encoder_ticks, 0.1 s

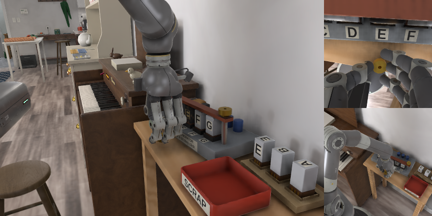R joints -30 28 -32 120 11 45 41, 515 20 842, -1 0 -100, 34 -94 0, 23, tips 0 -21 175, 30 13 176, 0 26 179, -30 15 176. Torso joints 691. Camera 436 -642 1130, 12 94 -32, 99 -14 -4
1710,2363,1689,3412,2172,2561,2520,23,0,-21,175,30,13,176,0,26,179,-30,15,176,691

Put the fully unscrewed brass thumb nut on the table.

1722,2379,1704,3417,2198,2533,2511,8,0,-12,172,30,13,176,0,11,174,-30,15,176,691
